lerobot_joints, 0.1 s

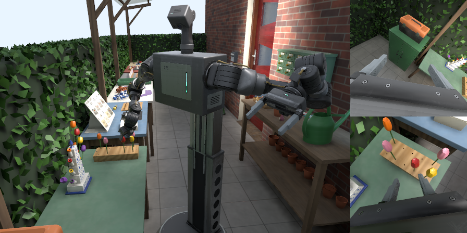R joints -27 58 -35 131 12 -102 -54, 182 -473 209, 0 -58 -81, -99 -11 8, 51. L joints 110 136 -66 138 -65 27 -80, 251 524 618, 81 -23 -54, -21 -97 10, 110. Torso joints 931. Base. Camera 900 811 890, -64 -68 -35, -72 69 -2
{"right_j1.pos": -26.7, "right_j2.pos": 58.4, "right_j3.pos": -35.3, "right_j4.pos": 130.8, "right_j5.pos": 12.3, "right_j6.pos": -102.2, "right_j7.pos": -54.0, "right_grip.pos": 46, "left_j1.pos": 109.6, "left_j2.pos": 135.6, "left_j3.pos": -66.1, "left_j4.pos": 138.5, "left_j5.pos": -65.4, "left_j6.pos": 26.7, "left_j7.pos": -79.7, "left_grip.pos": 100, "t1.pos": 930.5, "forward.pos": 0.0, "left.pos": 0.0, "turn_left.pos": 0.0}

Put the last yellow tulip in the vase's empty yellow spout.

{"right_j1.pos": -32.5, "right_j2.pos": 61.0, "right_j3.pos": -36.6, "right_j4.pos": 131.6, "right_j5.pos": 13.5, "right_j6.pos": -99.6, "right_j7.pos": -40.5, "right_grip.pos": 46, "left_j1.pos": 109.6, "left_j2.pos": 135.6, "left_j3.pos": -66.1, "left_j4.pos": 138.5, "left_j5.pos": -65.4, "left_j6.pos": 26.7, "left_j7.pos": -79.7, "left_grip.pos": 100, "t1.pos": 930.5, "forward.pos": 0.0, "left.pos": 0.0, "turn_left.pos": 0.0}
